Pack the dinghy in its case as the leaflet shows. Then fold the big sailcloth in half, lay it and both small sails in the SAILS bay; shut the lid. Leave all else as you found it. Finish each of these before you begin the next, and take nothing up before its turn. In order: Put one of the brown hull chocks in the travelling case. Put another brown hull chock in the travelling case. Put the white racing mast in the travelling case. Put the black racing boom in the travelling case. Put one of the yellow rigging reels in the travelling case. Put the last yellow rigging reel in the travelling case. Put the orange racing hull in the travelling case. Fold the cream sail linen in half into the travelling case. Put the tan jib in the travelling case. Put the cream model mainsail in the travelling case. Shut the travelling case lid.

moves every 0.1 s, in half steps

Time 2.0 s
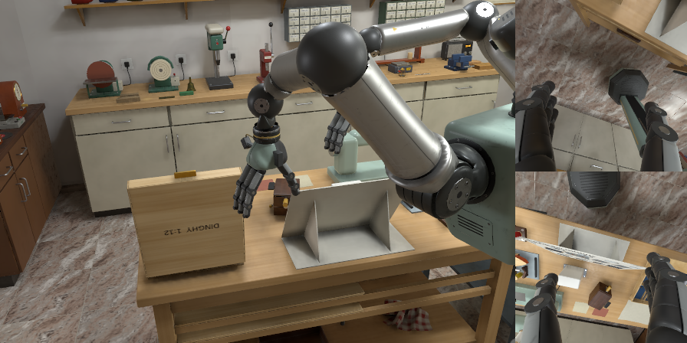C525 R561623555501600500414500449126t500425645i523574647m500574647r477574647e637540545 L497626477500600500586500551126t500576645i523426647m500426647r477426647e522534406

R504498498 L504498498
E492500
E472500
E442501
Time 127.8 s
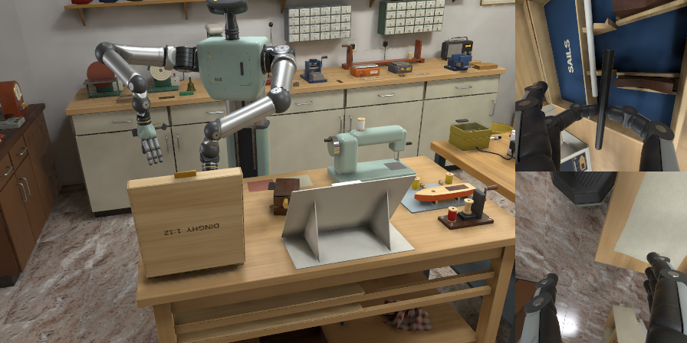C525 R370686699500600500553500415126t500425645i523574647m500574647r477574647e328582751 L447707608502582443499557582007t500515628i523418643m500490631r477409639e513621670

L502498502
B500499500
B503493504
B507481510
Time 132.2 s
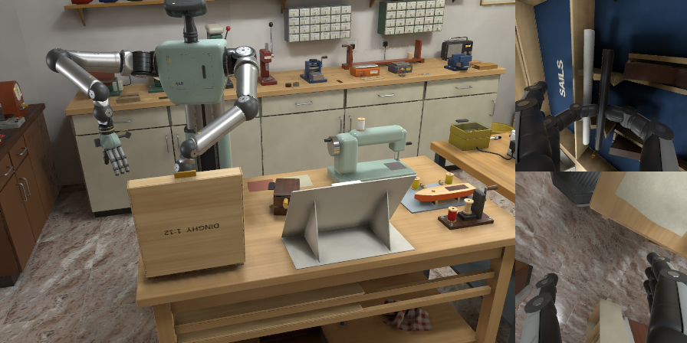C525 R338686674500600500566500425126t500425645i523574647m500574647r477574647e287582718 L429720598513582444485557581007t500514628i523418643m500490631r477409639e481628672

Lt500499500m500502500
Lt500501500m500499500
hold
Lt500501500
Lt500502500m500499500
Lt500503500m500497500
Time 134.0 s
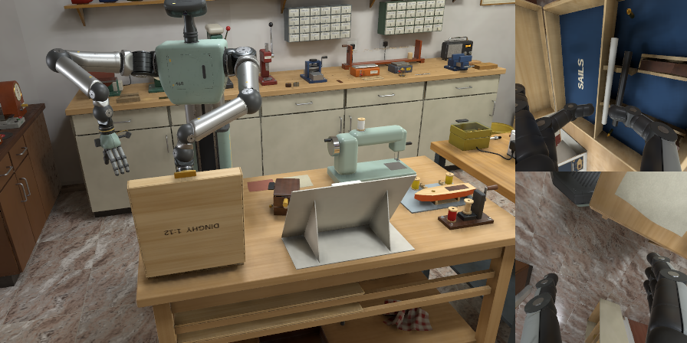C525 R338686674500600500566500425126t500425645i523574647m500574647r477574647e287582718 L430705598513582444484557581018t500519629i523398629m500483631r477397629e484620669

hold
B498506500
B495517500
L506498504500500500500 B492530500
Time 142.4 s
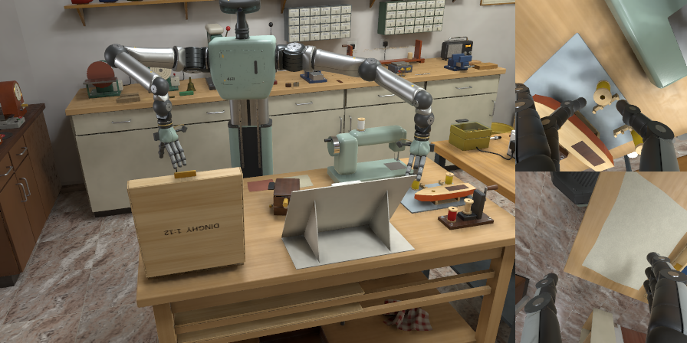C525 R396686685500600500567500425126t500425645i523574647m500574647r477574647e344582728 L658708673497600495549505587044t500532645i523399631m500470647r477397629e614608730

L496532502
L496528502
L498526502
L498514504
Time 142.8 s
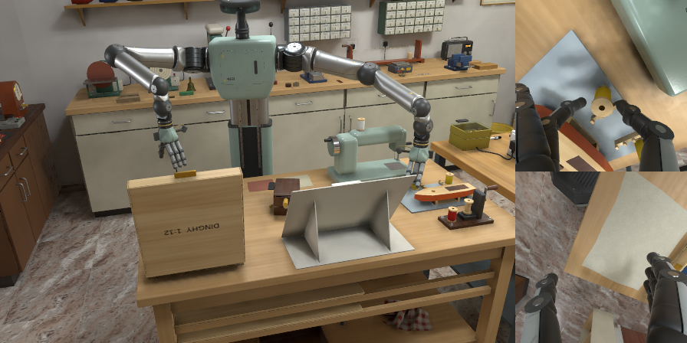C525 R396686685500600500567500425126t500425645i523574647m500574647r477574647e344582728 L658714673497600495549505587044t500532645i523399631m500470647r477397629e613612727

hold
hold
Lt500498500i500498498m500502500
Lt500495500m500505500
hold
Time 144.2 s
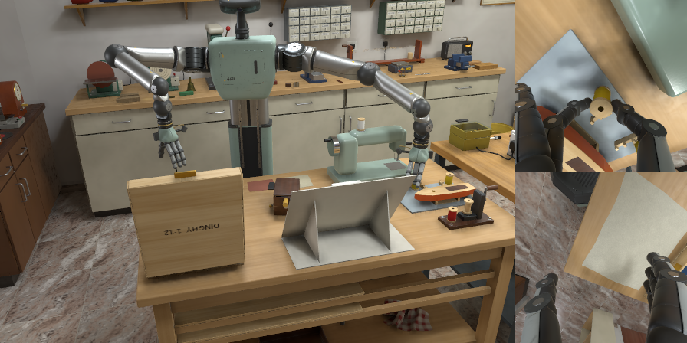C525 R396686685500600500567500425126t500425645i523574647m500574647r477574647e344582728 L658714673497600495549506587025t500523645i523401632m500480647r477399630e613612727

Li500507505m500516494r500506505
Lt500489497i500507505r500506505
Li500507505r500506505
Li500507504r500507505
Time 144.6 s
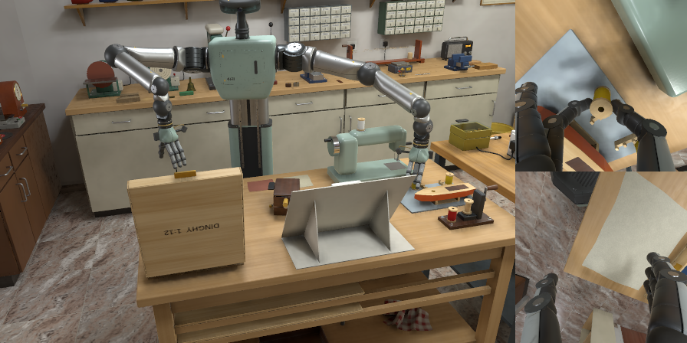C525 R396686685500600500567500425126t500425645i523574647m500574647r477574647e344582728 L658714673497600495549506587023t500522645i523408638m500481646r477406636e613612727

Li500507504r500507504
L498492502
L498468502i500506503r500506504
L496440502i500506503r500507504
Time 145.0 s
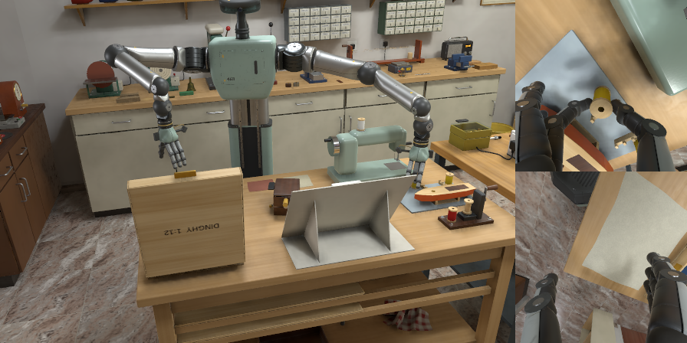C525 R396686685500600500567500425126t500425645i523574647m500574647r477574647e344582728 L658712673497600495549506587023t500522645i523415642m500481646r477413641e613611728

L486426502
L472426505i500505502r500503501
L450428503500498500500r500502501
L430430504r500502501
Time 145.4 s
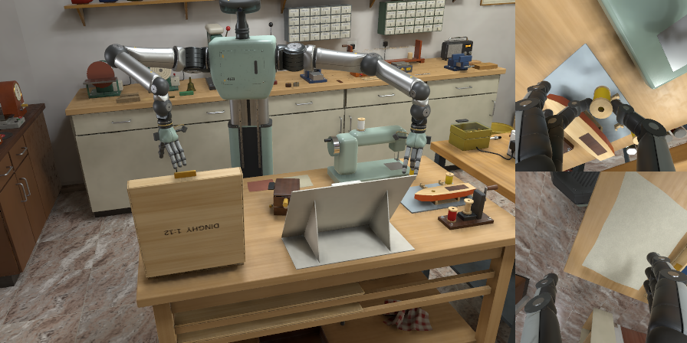C525 R396686685500600500567500425126t500425645i523574647m500574647r477574647e344582728 L651696674498600495548506588023t500522645i523422645m500481646r477419644e618603738

L418436504500498500500
L410442503500496502500
L404450497500496502500
L404458493
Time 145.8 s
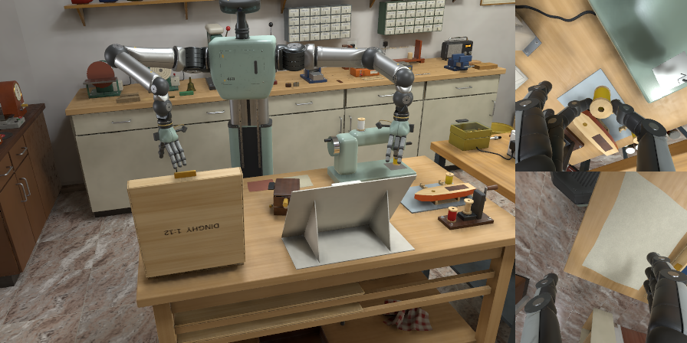C525 R396686685500600500567500425126t500425645i523574647m500574647r477574647e344582728 L632684673498600494546506589023t500522645i523422645m500481646r477420645e621599747

L408470489502498500500
Re502500500 L410480485502496500500e495490478
L405488479500496502500e493488470
L393488473e489490460
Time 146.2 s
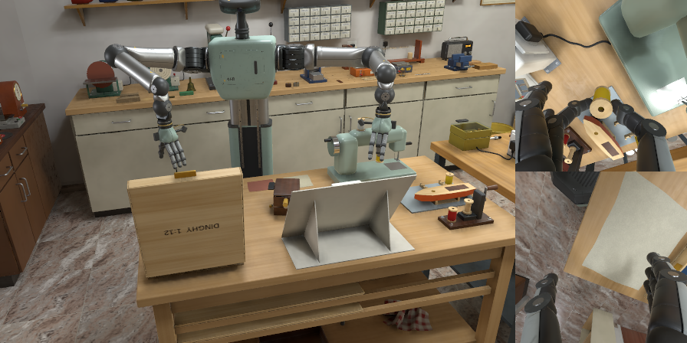C525 R396686685500600500567500425126t500425645i523574647m500574647r477574647e344582728 L612679669498600495544506590023t500522645i523422645m500481646r477421645e620597744

L395496473500498502500e487496452
L399500473502496502500e482496442
L399498471e478486439
L399498471500498500500e470478433
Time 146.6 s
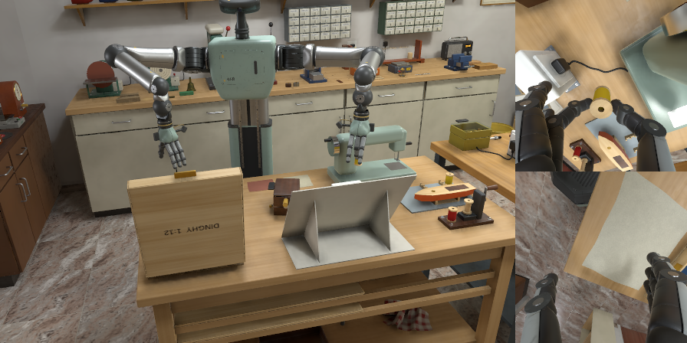C525 R395686685500600500567500425126t500425645i523574647m500574647r477574647e344582728 L590679663498600496542505591023t500522645i523423645m500481646r477421645e616596733

L399496469500496500500e466472429
L401496467e460462427
L401498463500498502500e452466423
L405498461500496502500e446470426
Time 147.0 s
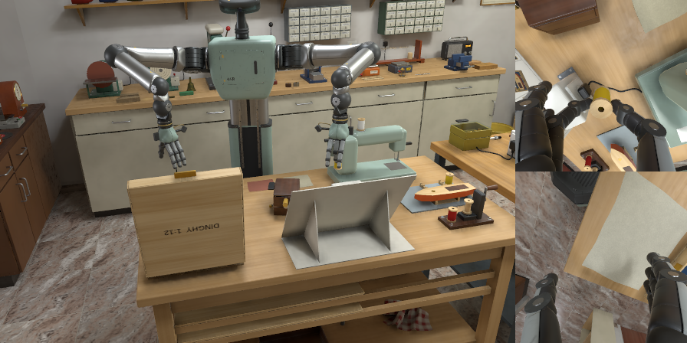C525 R395686685500600500567500425126t500425645i523574647m500574647r477574647e344582728 L568679654498600496540505592023t500522645i523423645m500481646r477421645e608588717

L405498459e438468426
L407496457498498500500
L405496457498496500500
L407500457
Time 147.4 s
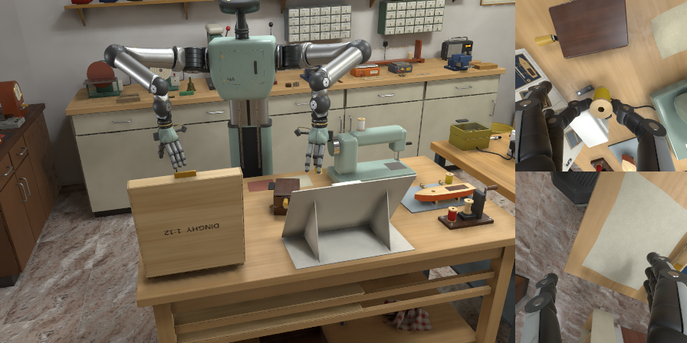C525 R395686685500600500567500425126t500425645i523574647m500574647r477574647e344582728 L547679644498600495537505593023t500522645i523423645m500481646r477421645e593584701

L409500455500498500500
L409500455500496502500e416498442
L411502453
L414506448498498500500
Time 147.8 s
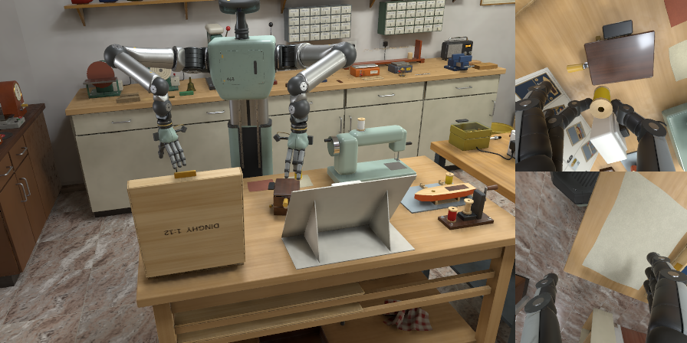C525 R395686685500600500567500425126t500425645i523574647m500574647r477574647e344582728 L527679633498600496535505594023t500522645i523423645m500481646r477421645e575584688

L416512442500498500500
L420514440500496500500
L422518438
L428520436498498500500
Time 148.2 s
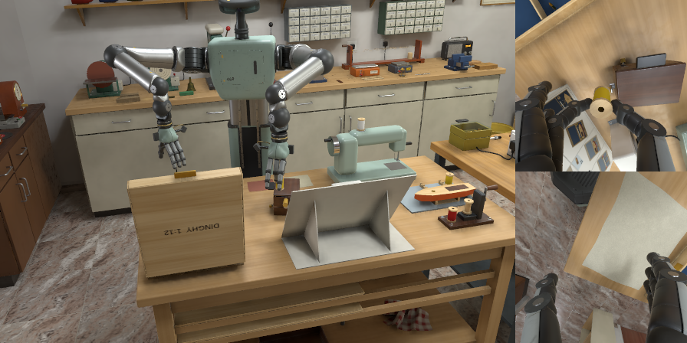C525 R395686685500600500567500425126t500425645i523574647m500574647r477574647e344582728 L509683619499600496533504594023t500522645i523423645m500481646r477421645e552588680

L436532442498498500500
L449548455498498500500
L469560473
L488564488
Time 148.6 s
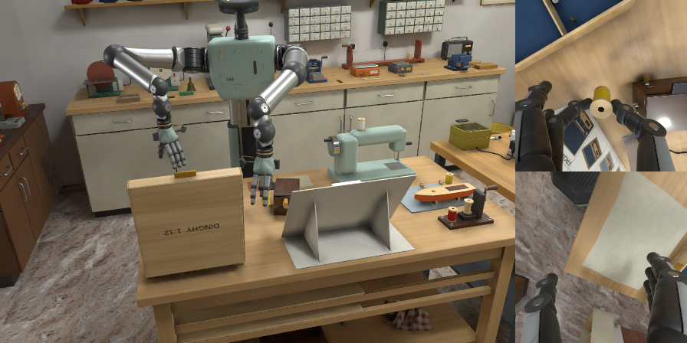C525 R395686685500600500567500425126t500425645i523574647m500574647r477574647e344582728 L497692609499600496532504595023t500522645i523423645m500481646r477421645e526599678

L500544498
L504516502
hold
hold
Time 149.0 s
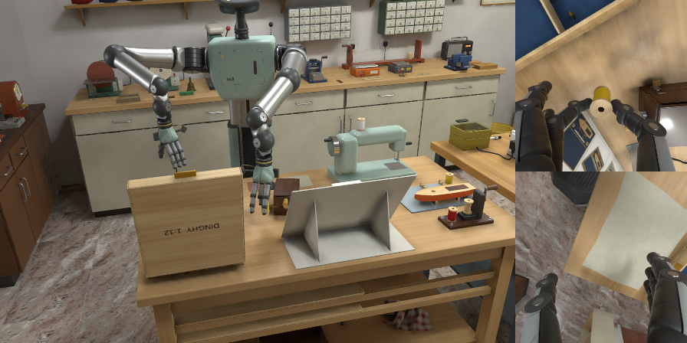C525 R395686685500600500567500425126t500425645i523574647m500574647r477574647e344582728 L497698608499600495532505595023t500522645i523423645m500481646r477421645e523604679

hold
hold
L506498506
L508498508
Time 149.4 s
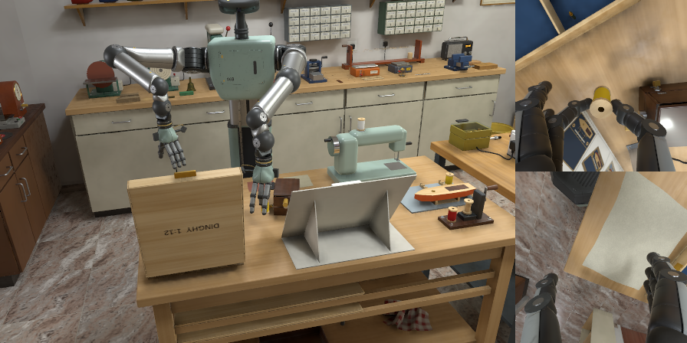C525 R395686685500600500567500425126t500425645i523574647m500574647r477574647e344582728 L497698608499600495532505595023t500522645i523423645m500481646r477421645e523604679

L508498508
hold
hold
hold
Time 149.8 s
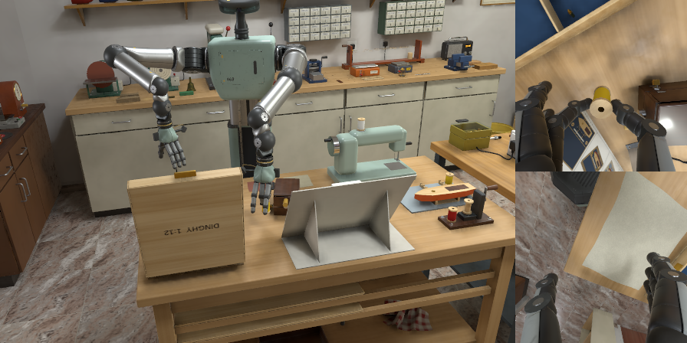C525 R395686685500600500567500425126t500425645i523574647m500574647r477574647e344582728 L497698608499600495532505595023t500522645i523423645m500481646r477421645e524604678

B501497500
B504486500
B507472500
L494500504 B510460499
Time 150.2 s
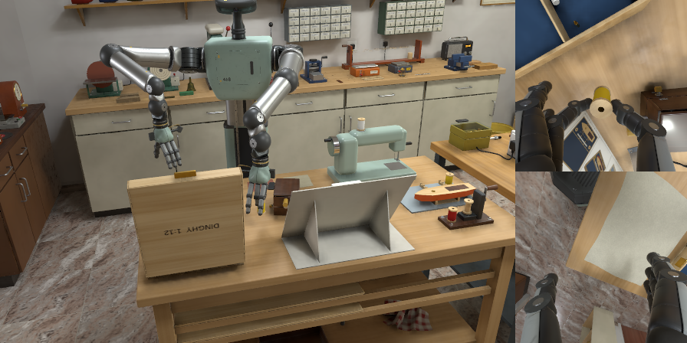C525 R388685683500600500567500426126t500425645i523574647m500574647r477574647e338582727 L491699606498600495532505595023t500522645i523423645m500481646r477421645e518604677

B513452498
B514449498
B513450499
B511457499
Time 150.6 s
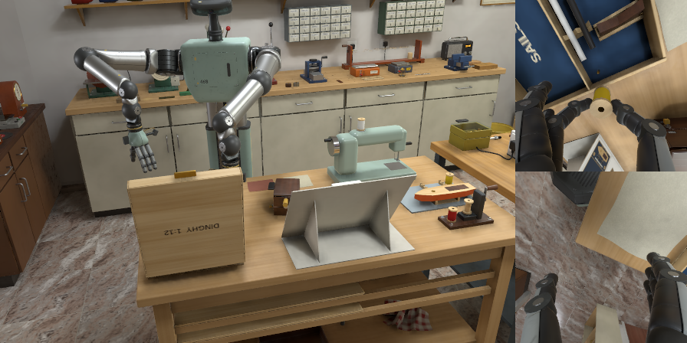C525 R363687679501600500566500425126t500425645i523574647m500574647r477574647e315582724 L465699602499600495532505595023t500522645i523423645m500481646r477421645e496604673

B508469500
B504483500
hold
hold
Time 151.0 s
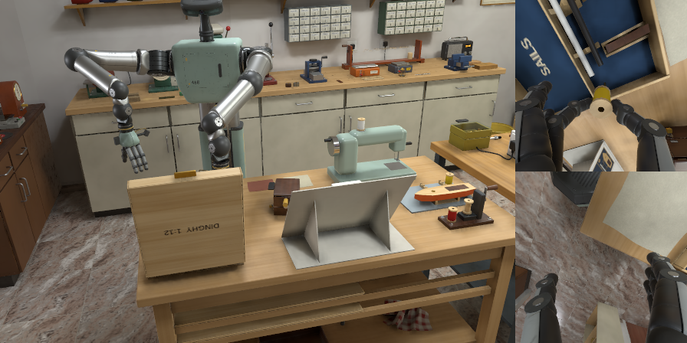C525 R357686678501600500566500425126t500425645i523574647m500574647r477574647e306581722 L459699600499600495532505595023t500522645i523423645m500481646r477421645e487604671

hold
Lt500489496m500515496r500501500
hold
hold
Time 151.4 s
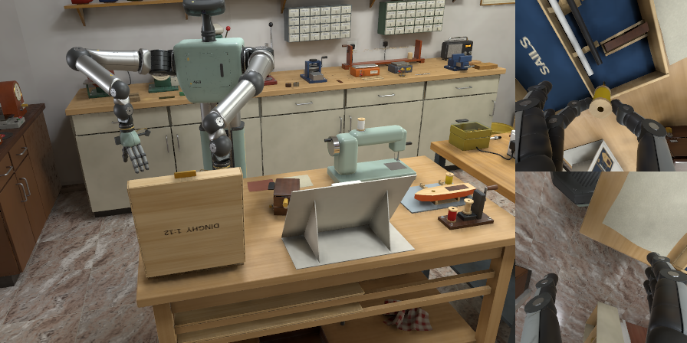C525 R357686678500600500566500425126t500425645i523574647m500574647r477574647e307582722 L459699601499600495532505595023t500522645i523423645m500480647r477422645e487604671

hold
hold
hold
hold
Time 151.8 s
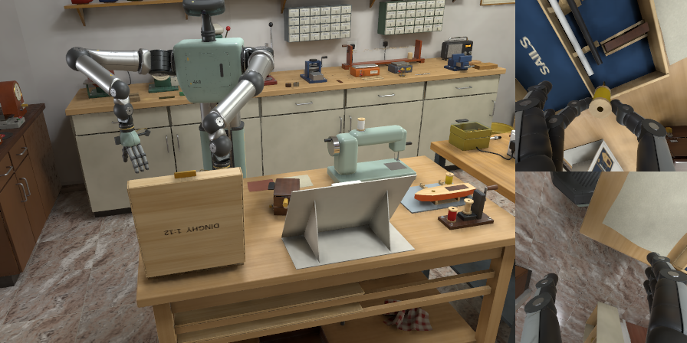C525 R358686678500600500566500425126t500425645i523574647m500574647r477574647e306582722 L460699601499600495532505595023t500521644i523423645m500480647r477422645e487604671

L502510506496500500500
L504520508494500500500
L506524510494500500500
L506522508492502502500
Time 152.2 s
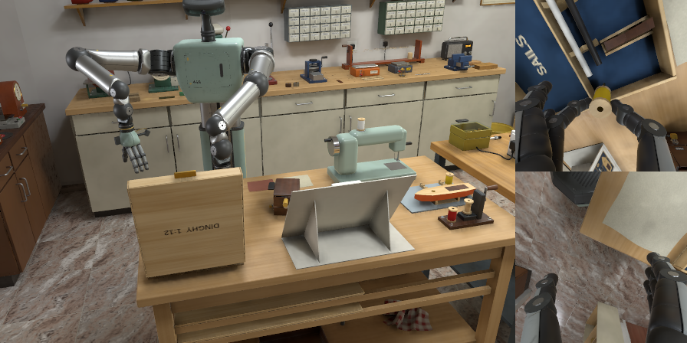C525 R357686678500600500566500425126t500425645i523574647m500574647r477574647e306582722 L460703602499600491532509594023t500521644i523423645m500480647r477422645e492605671

hold
L502504504
L500508504m500516494r500501500
L502518504
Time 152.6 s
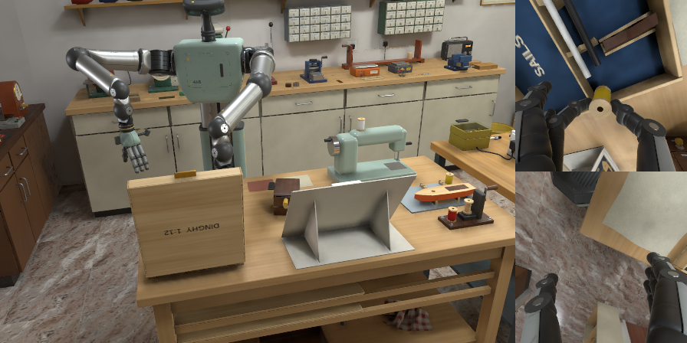C525 R357686678500600500566500425126t500425645i523574647m500574647r477574647e306582722 L460705602498599490533510594023t500521644i523423645m500480647r477422645e494606671

L502522504
L502522504
L502522504
L502520504
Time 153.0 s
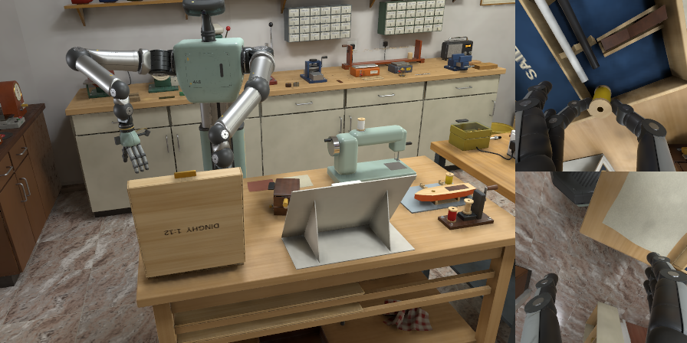C525 R357686678500600500566500425126t500425645i523574647m500574647r477574647e306582722 L460711602498599490533510594023t500521644i523423645m500480647r477423645e492610671

L504510504
hold
hold
L502498504
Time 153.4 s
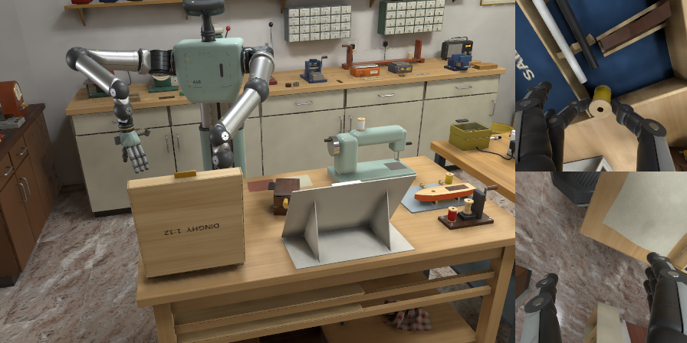C525 R357686678500600500566500425126t500425645i523574647m500574647r477574647e306582722 L460712602498599490533510594023t500521644i523423645m500480647r477423645e492611671

Lt500492498m500513496
Lt500497499m500504499
Lt500501500m500499500
hold
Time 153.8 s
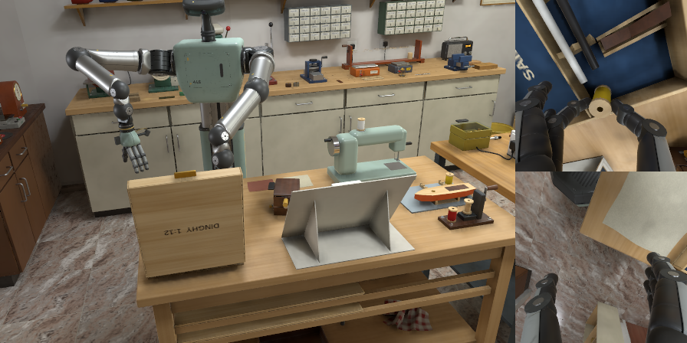C525 R357686678500600500566500425126t500425645i523574647m500574647r477574647e307582722 L460712602498599490533510594026t500522645i523423645m500479647r477423645e492611671

Lt500501500
Lt500501500m500500499
Lt500503500i500498499m500497500r500498499
Lt500507500i500491495m500493500r500491495
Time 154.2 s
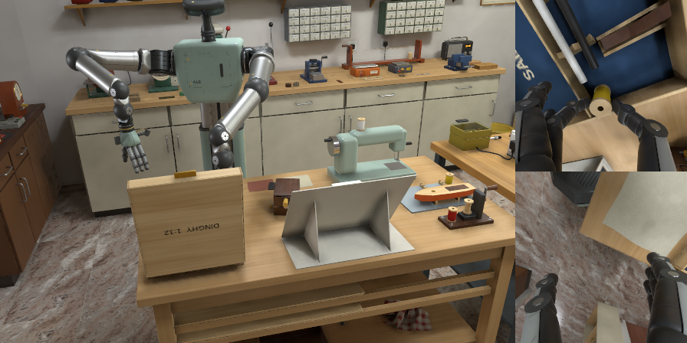C525 R357686678500600500566500425126t500425645i523574647m500574647r477574647e307582722 L460712602498599490533510594030t500524645i523422645m500477647r477422645e492611671

Li500486492m500494500r500486493
Lt500504500i500482489m500497499r500482489
Li500485491r500487492
Li500491494r500490493
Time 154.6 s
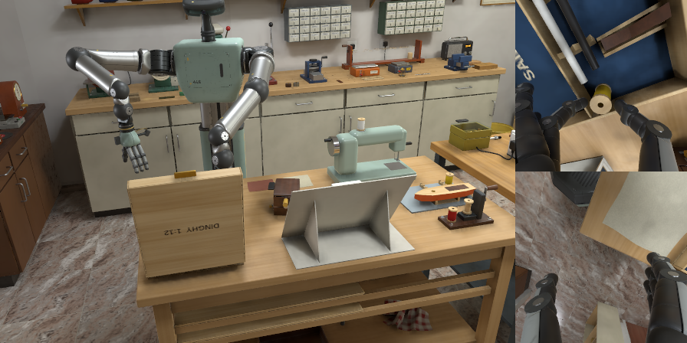C525 R357686678500600500566500425126t500425645i523574647m500574647r477574647e307582722 L460712602498599490533510594037t500528645i523402633m500473646r477404634e492611671

L504494504t500502500i500493495r500493495
L504472504r500495496
L504446504
L502434504t500500501r500498498
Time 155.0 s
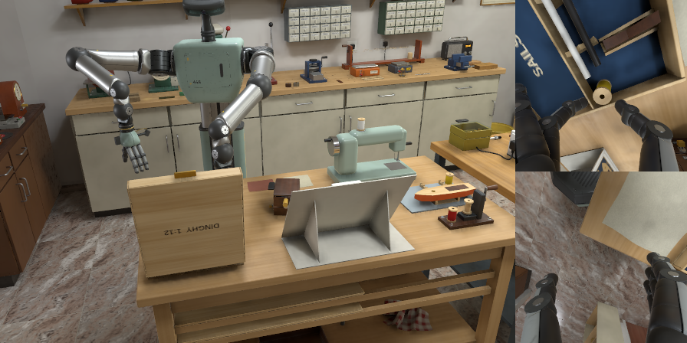C525 R357686678500600500566500425126t500425645i523574647m500574647r477574647e307582722 L460705602498599489533511594039t500530645i523398630m500473646r477398630e494607671

L502434504t500499500r500499499
L502430504
L502428504
L502452502
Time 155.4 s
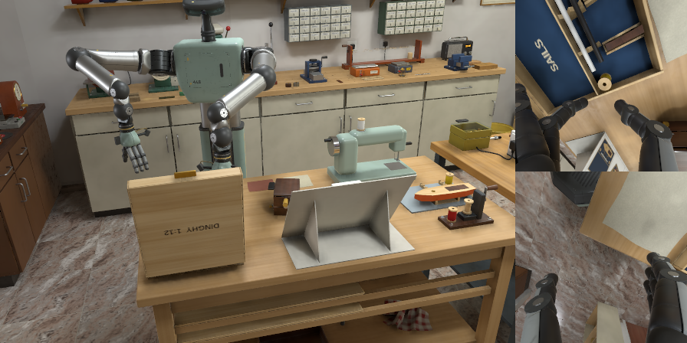C525 R357686678500600500566500425126t500425645i523574647m500574647r477574647e306582722 L460690602498599489533511594038t500529645i523398630m500473646r477398629e499598670

hold
hold
L502500504
hold
hold
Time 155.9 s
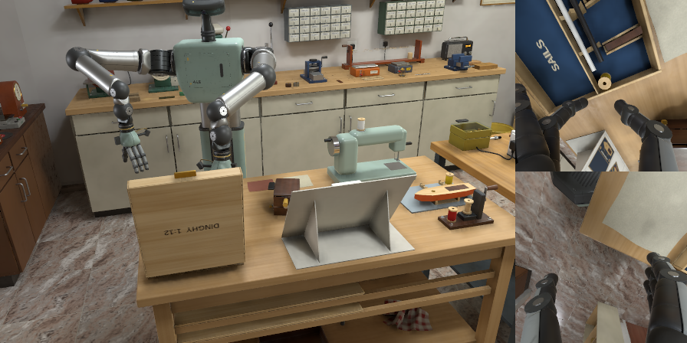C525 R357686678500600500566500425126t500425645i523574647m500574647r477574647e307582722 L460690602498599490533510594038t500529645i523398630m500473646r477398629e499597670

B498505500
B496515500
B493527500
B490537500
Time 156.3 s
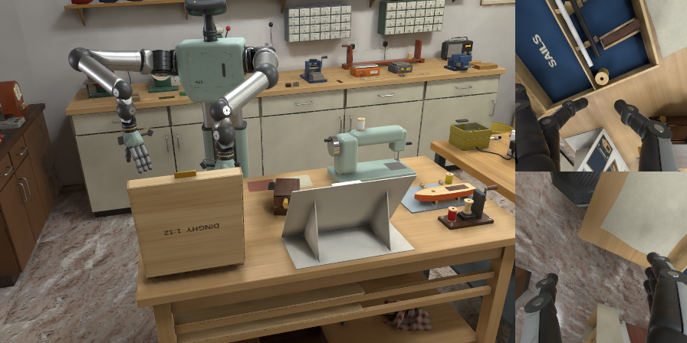C525 R363687679501600500566499425126t500425645i523574647m500574647r477574647e313581723 L465690603499599490533510594038t500529645i523398630m500473646r477398629e505597671

B487545500
B485553500
B484558500
B483560501
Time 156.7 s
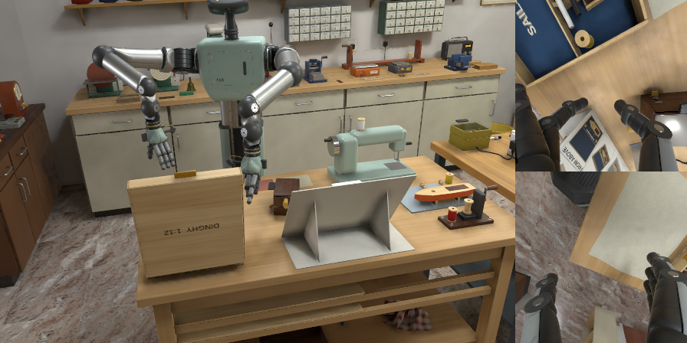C525 R387686684500600500566500425126t500425645i523574647m500574647r477574647e336581728 L489690608498599490533510594038t500529645i523398630m500473646r477398629e528597676

B482562501
B483561500
B484560500
B484555500
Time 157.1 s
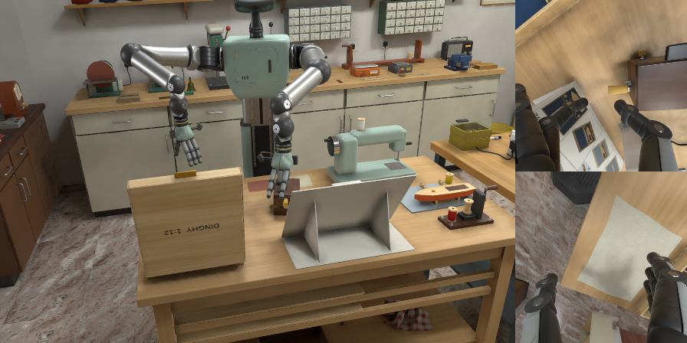C525 R415686690500600500566500425126t500425645i523574647m500574647r477574647e364582734 L517690614498599490533510594038t500529645i523398630m500473646r477398629e556597682

B486549500
B488541501
B491532501
B494522500
